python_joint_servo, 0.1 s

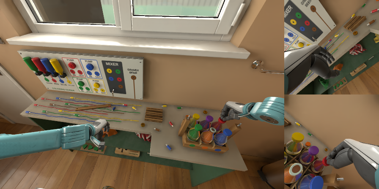R joints 92 71 -108 109 49 -47 60, 495 -357 178, 0 0 -100, 100 -4 0, 0, tips 14 42 123, 21 49 125, 4 49 124. L joints 35 65 -69 134 13 -71 77, 359 243 101, -1 0 -100, -100 0 1, 35, tips 15 -22 124, 21 -72 126, 4 -72 126. Torso joints 380. Base. Camera 125 12 641, 72 10 -69, 14 -99 0
right.servo_j([1.610, 1.233, -1.892, 1.910, 0.849, -0.824, 1.052])
right.gripper.move(0.000)
right.move_thumb(0.014, 0.042, 0.123)
right.move_index(0.021, 0.049, 0.125)
right.move_middle(0.004, 0.049, 0.124)
left.servo_j([0.606, 1.130, -1.205, 2.345, 0.235, -1.235, 1.339])
left.gripper.move(0.035)
left.move_thumb(0.015, -0.022, 0.124)
left.move_index(0.021, -0.072, 0.126)
left.move_middle(0.004, -0.072, 0.126)
torso.move(0.380)
base.move(0.000, 0.000, 0.000)

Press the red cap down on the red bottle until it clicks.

right.servo_j([1.587, 1.223, -1.903, 1.889, 0.841, -0.805, 1.056])
right.move_thumb(0.020, 0.077, 0.103)
right.move_index(0.018, 0.025, 0.112)
right.move_middle(0.005, 0.038, 0.118)
left.servo_j([0.610, 1.125, -1.204, 2.344, 0.240, -1.241, 1.336])
left.move_middle(0.004, -0.073, 0.126)
